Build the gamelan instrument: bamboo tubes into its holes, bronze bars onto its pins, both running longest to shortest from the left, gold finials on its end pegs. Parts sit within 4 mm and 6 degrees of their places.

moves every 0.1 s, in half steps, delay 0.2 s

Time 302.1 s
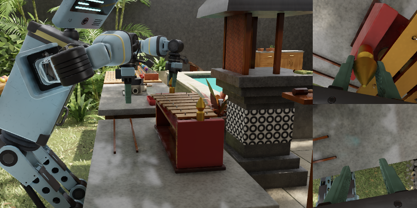C513 R474560530500600500514500401048e442520461 L520568666489599496539500408036e455516697

L498496501
L500488500
L500476500
L497460499
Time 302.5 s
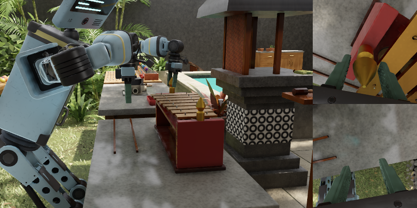C513 R474560530500600500514500401048e441520461 L520568666488599496539501408048e455516698

L489450498501500497500
L469446494503500493500e475466527
L449448494503500491522e462460543
L441450495505500489500
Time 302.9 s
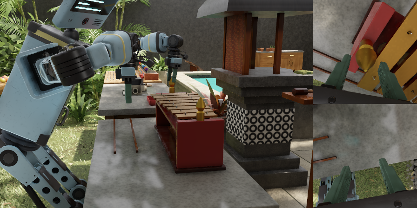C513 R474560530500600500514500401048e442520461 L519560666490599496539500408048e454513698

L442460494505500489500
L457470494502500492500
L473482497
L487492499502500499500
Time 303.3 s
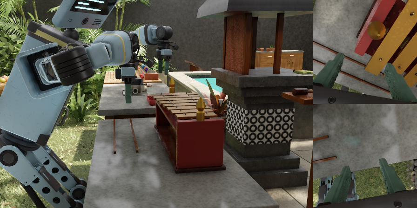C513 R474560530500600500514500401048e441520461 L507549664498600499539500408070e445505708

hold
L500500500500500500500
hold
hold
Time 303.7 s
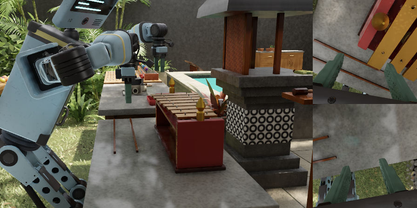C513 R474560530500600500514500401048e441520461 L503547664500600500539500408070e443504710

hold
hold
hold
hold
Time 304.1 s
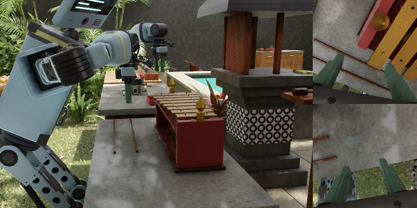C513 R474560530500600500514500401048e441520461 L503547664500600500539500408070e443504710

hold
hold
hold
hold
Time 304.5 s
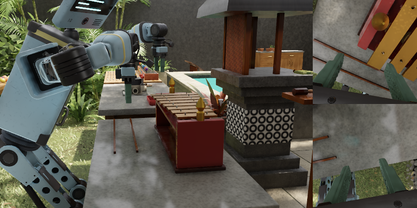C513 R474560530500600500514500401048e441520461 L503547664500600500539500408070e443504710

done
